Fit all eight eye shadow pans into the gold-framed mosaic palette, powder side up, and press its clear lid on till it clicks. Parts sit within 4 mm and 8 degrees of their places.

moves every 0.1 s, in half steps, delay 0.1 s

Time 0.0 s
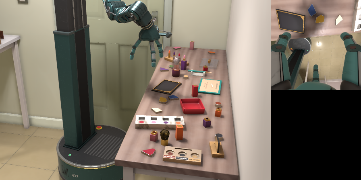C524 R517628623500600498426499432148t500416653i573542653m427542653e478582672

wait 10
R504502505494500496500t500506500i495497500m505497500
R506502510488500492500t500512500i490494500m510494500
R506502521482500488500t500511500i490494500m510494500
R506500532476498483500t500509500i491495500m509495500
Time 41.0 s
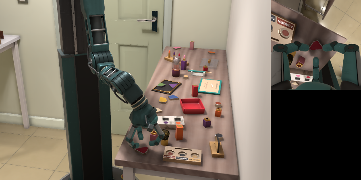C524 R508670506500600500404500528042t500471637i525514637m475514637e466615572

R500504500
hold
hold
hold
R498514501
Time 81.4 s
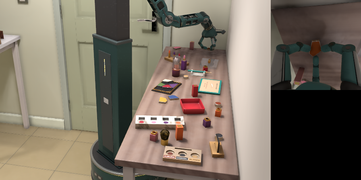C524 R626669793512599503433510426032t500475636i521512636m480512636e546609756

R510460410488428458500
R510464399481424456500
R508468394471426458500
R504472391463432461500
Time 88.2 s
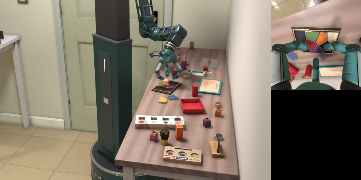C524 R543663649505599488580503560049t500467638i528516637m472516637e519618721

R511478397489448504500
R512496394497448510500
R511514403504452511500
R508528417513456510500
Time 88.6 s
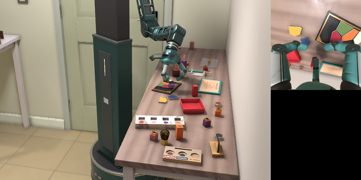C524 R545661630505599486555509583049t500467638i528516637m472516637e521615712

R507538441516464509500
R503540464516474507500
R502534484510484505500
R500522496504492500500
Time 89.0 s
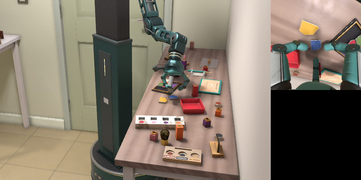C524 R546669619500600499533501594049t500467638i528516637m472516637e525607697

R501512502502496499500
hold
hold
hold
R500516500
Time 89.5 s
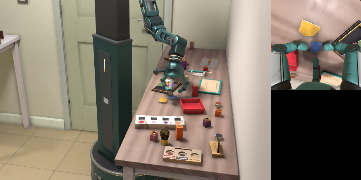C524 R546671618500600500531500595049t500467638i528516637m472516637e526606695

R500528500
R500526500
R500518500
R500510500
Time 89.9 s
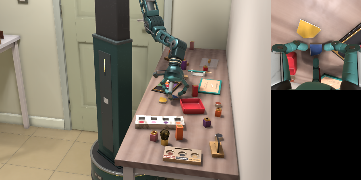C524 R546675619500600500531500595049t500467638i528516637m472516637e526605695

R500506500
hold
hold
hold
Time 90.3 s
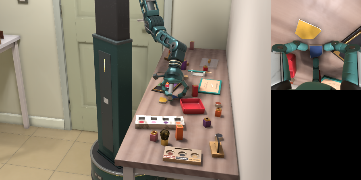C524 R546677618500600500531500595049t500467638i528516637m472516637e526605694

Rt500505499i496498499m505497500
hold
hold
Rt500504500i495497500m505497500
Rt500506500m505497500
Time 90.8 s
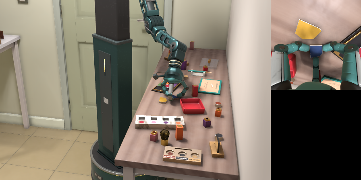C524 R546677618500600500531500595040t500472637i525514637m476514637e526605694

Rt500502499i499499499m501499499
Rt500504497i496498497m503498497
Ri494496496m504498497
R498492501
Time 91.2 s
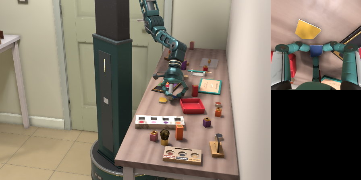C524 R546677619500600500531500595038t500473637i525514637m478513636e526605694

R497476503497502499500i494497497
R492460514490510495500
R484448530480522493500
R471444552477532492500
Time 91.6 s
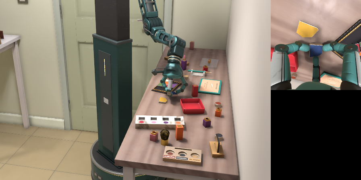C524 R545669621503600492538506592038t500472637i525514637m478512636e523610702

R455448576484540491500
R446472588495544493500
R447504585509544496500
R458528564518538502500m502499499
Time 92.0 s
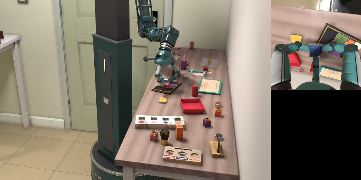C524 R536662636505599485562509578038t500472637i525514637m478512636e517617716

R474540538523528504500
R488540518521518505500
R496530506514510503500
R499518503507506502500
